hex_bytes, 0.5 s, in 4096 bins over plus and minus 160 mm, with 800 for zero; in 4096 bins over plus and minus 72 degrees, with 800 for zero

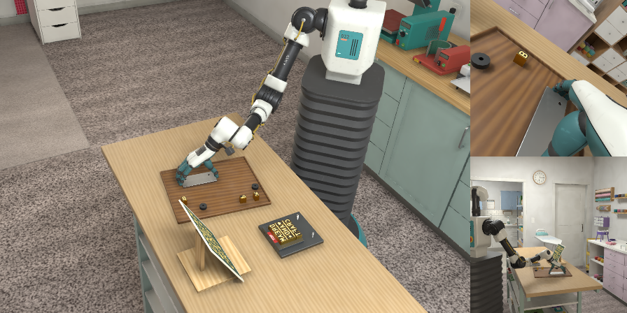R -85 1194 1395, -1 100 -5, -94 -2 -35, 96, tips 16 -23 117, 21 116 118, 4 117 119, -13 117 116, -28 106 100. Base. Camera 1204, 3 61 79, 100 -4 0

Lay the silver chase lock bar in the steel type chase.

8098017BC8008008000007E979080580D83C7FB80181D803800800800800800800800800800
